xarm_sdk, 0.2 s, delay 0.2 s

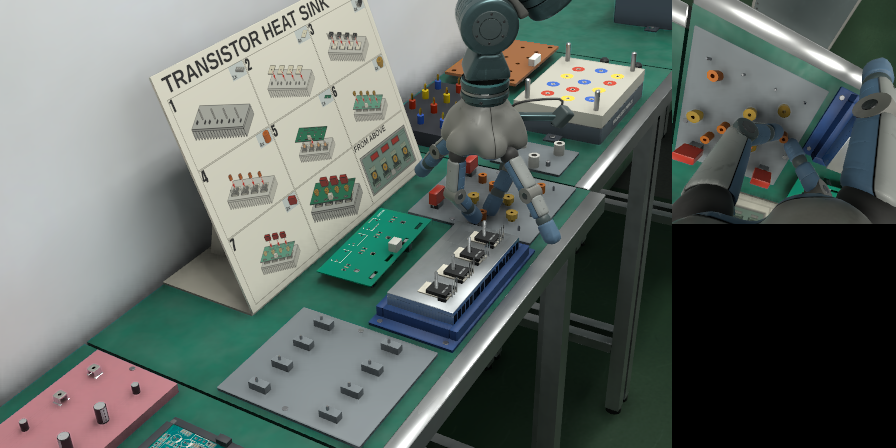R 462 107 23, 0 0 -100, 25 97 0, 9, tips 0 -14 157, 121 0 141, 0 13 157, -121 0 141. Camera -91 1048 659, 56 -65 -51, -78 -62 -6
arm.set_servo_cartesian([461.6, 107.3, 23.0, 179.8, 0.0, 165.4])
arm.set_gripper_position(46)
arm.move_thumb(0.0, -14.4, 157.3)
arm.move_index(120.6, 0.0, 141.1)
arm.move_middle(0.0, 13.3, 156.9)
arm.move_ring(-120.5, 0.0, 141.1)

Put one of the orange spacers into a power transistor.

arm.set_servo_cartesian([461.3, 108.8, 34.1, 179.8, 0.0, 165.4])
arm.set_gripper_position(0)
arm.move_thumb(0.0, -10.9, 155.3)
arm.move_index(116.3, 0.0, 144.4)
arm.move_middle(0.0, 7.8, 154.9)
arm.move_ring(-116.2, 0.0, 144.4)
